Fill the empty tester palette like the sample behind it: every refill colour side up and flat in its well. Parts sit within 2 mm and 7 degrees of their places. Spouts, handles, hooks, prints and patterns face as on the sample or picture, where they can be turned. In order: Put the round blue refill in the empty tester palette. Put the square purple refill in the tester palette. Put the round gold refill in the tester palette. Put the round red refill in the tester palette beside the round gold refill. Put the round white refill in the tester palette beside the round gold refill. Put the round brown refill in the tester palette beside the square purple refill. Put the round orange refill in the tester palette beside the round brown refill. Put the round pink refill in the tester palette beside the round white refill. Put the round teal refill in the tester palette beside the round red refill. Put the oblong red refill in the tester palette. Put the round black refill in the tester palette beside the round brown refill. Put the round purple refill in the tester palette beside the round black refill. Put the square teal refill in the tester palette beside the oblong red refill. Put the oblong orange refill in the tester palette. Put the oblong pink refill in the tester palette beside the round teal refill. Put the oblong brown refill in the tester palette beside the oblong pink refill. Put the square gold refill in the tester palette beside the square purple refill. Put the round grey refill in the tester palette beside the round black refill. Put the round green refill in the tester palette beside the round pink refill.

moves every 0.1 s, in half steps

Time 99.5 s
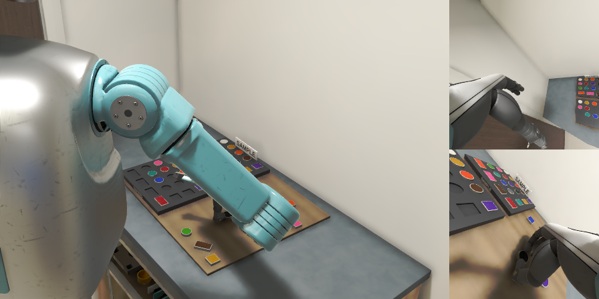C530 R505704514500600500565500576012t517527606i518564607m506544573e519638430 L419557547500600500490500401096t515512623i521394624m504394625e358550511

Rt501506498i501494498m500500497
R498494501t500505498m500500497
R496486502t500505498m500500497
R488472513500498500500m500500497
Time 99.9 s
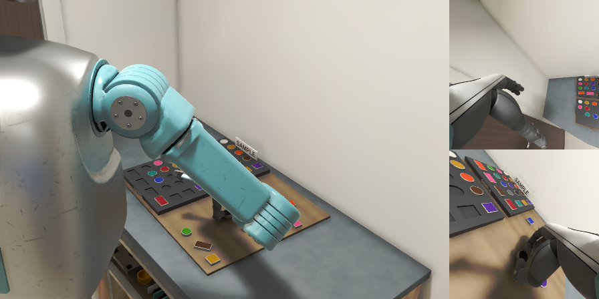C530 R505702514500600500565500576011t518528607i518564608m506544569e520638430 L419557547500600500490500401096t515512623i521394624m504394625e358550511

R474462524500496500500m500500497
R456460542499490498500
R437466558498484496500m500500497
R424474572497474495500e465524573
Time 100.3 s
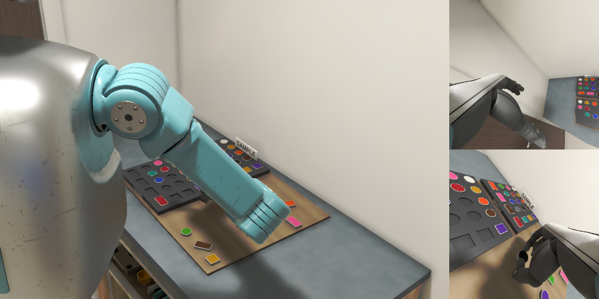C530 R494695523502600499558500582011t518528607i518564608m506544566e516641437 L419557547500600500490500401096t515512623i521394624m504394625e358550511

R418484577499468494500m500500497e461518578
R419494574498464492500
R423504570498462492500
R436512559497462495500m500501499
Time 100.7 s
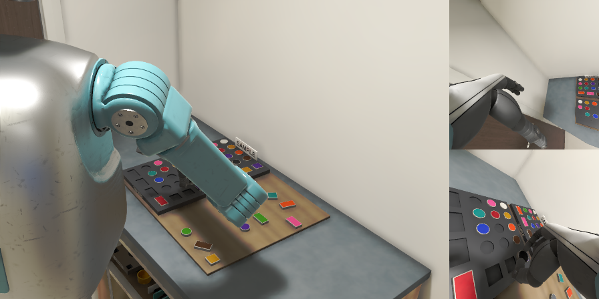C530 R478694539508600499535499594011t518528607i518564608m506544563e508644453 L419557547500600500490500401096t515512623i521394624m504394625e358550511

R447516547498466496500
R464518531500474496500
R479520517501484497500
R493514508499492498500
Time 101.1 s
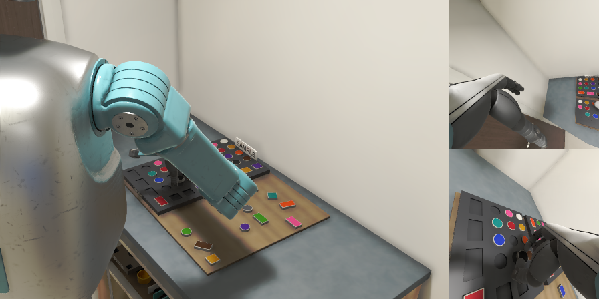C530 R472698544511599499519499598011t518528607i518564608m506545563e503645459 L419557547500600500490500401096t515512623i521394624m504394625e358550511

R497508504500496500500
hold
hold
hold
hold
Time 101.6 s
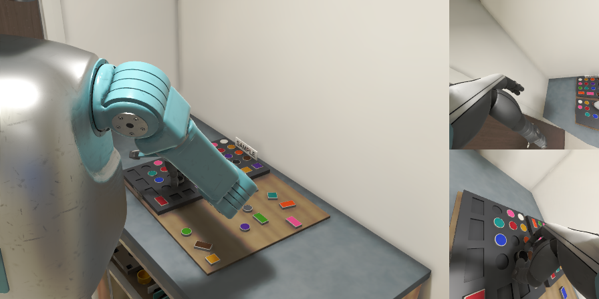C530 R472698545511599499518499598011t518528607i518564608m506545563e503645460 L419557547500600500490500401096t515512623i521394624m504394625e358550511

R502504499
R502508499498500501500
R500510500
R498508501
